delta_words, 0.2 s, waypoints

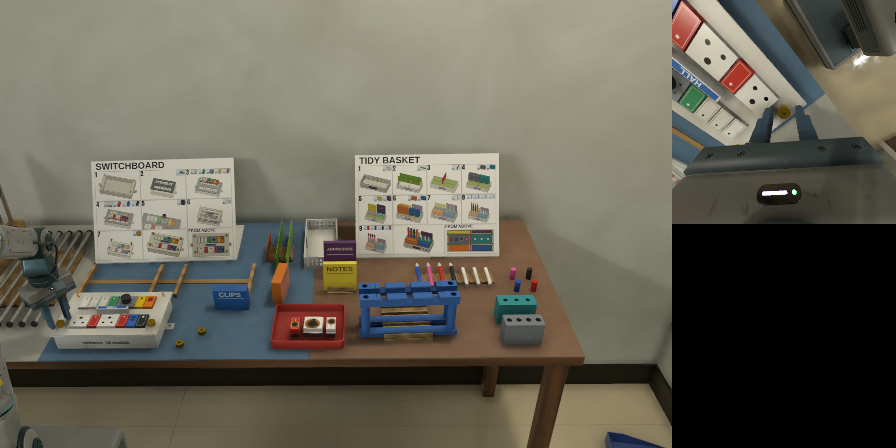R -704 989 1144, 1 100 0, -61 0 -79, 32. Base. Camera 1064, -1 54 84, 100 2 0

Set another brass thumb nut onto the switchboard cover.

R right 19 up 18 near 3 ccw 3 open 3 B500500500
